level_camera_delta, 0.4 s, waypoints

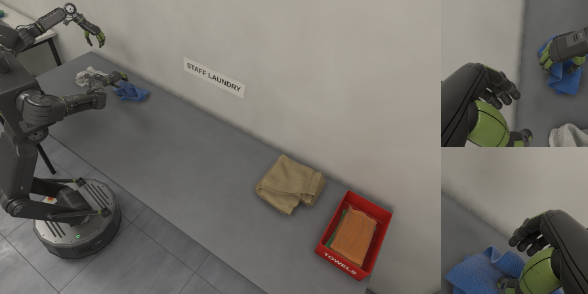R -567 1168 1579, 25 87 43, 46 -50 74, 44, tips 15 17 124, 21 76 125, 4 77 125, -13 77 121, -28 78 109. L -698 967 1673, 1 100 1, -99 0 14, 43, tips 15 -18 124, 21 -76 126, 4 -76 125, -13 -76 122, -28 -78 109. Base. Camera 1235, 4 74 67, 100 -6 0

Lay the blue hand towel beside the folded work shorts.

R510516515500500500499t500500500l500500500 L500500500500500500499t500500500m500499500r500500500 B500500500
